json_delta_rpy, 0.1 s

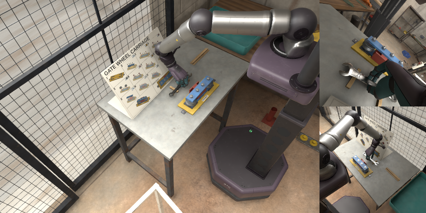R 481 152 821, 0 0 -100, -100 -4 0, 13, tips 15 33 125, 25 60 126, 6 61 125, -9 41 58, -21 40 53. Base. Camera -75 898 1883, 42 -42 -81, -76 -65 -6

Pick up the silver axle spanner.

{"arm": {"position": {"x": -0.4, "y": 0.7, "z": 10.0}, "rotation": {"roll": -0.1, "pitch": 0.1, "yaw": -1.0}, "grip": 0.01, "ring": {"ring_x": -0.9, "ring_y": 1.2, "ring_z": -2.1}, "little": {"little_x": -0.3, "little_y": 0.9, "little_z": -1.8}}}
